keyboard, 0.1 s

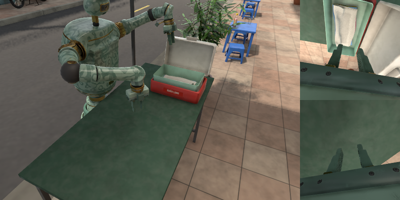R -52 677 859, 1 100 1, 88 -1 47, 36. L 162 499 1381, 22 97 -12, 47 0 88, 36. Base. Camera 854, 1 59 81, 100 -2 0

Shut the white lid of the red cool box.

R> a16 f5 e1 L> d9 r11 w12 k1 l1
